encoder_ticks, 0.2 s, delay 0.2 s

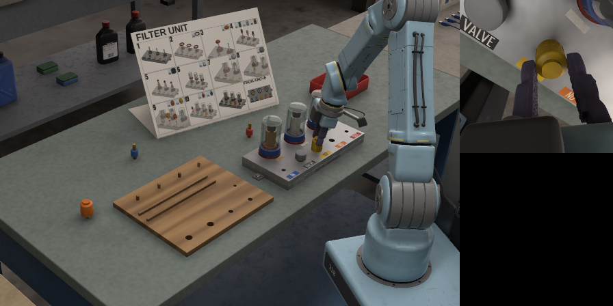R joints 108 28 19 123 -5 33 -94, 73 -419 920, 18 -4 -98, -16 -99 1, 28. Torso joints 511. Base. Camera 802 1040 1918, -26 -80 -55, -96 29 4
3280,2362,2266,3450,1991,2423,983,28,511,0,0,2048

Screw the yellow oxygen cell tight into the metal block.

3145,2334,2129,3485,2118,2326,1321,18,511,0,0,2048
